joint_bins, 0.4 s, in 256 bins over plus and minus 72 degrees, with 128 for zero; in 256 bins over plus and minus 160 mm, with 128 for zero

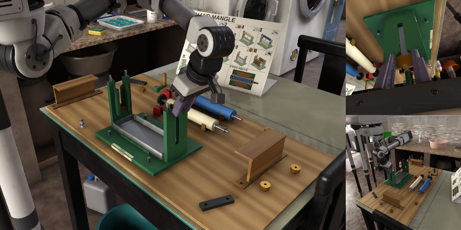R joints -14 107 96 119 71 102 -13, 539 -207 190, -1 44 -90, -100 -1 1, 27. Torso joints 662. Base. Camera -7 -757 609, 59 64 -49, 73 -68 0

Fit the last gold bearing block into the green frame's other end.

128 127 129 128 129 127 128 0 128 128 128 128
